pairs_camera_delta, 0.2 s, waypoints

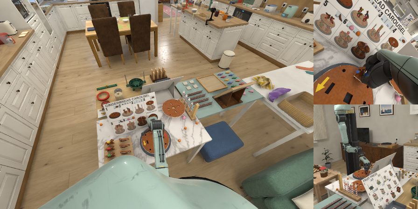R -34 198 985, 10 64 76, -32 -70 64, 4, tips 19 44 148, 30 68 150, 8 67 150, -14 48 74. Base. Head 54 50. Camera 976, 0 -64 -77

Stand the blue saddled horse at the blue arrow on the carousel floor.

position x=+0 y=-8 z=-5 rotation rx=-3.5 ry=-1.4 rz=-0.1 grip=-4 thumb thumb_x=+3 thumb_y=+24 thumb_z=-9 index index_x=-2 index_y=-12 index_z=-4 middle middle_x=-1 middle_y=-11 middle_z=-5 ring ring_x=+0 ring_y=+1 ring_z=-3 | base forward=+0 left=+0 turn_left=+0.0
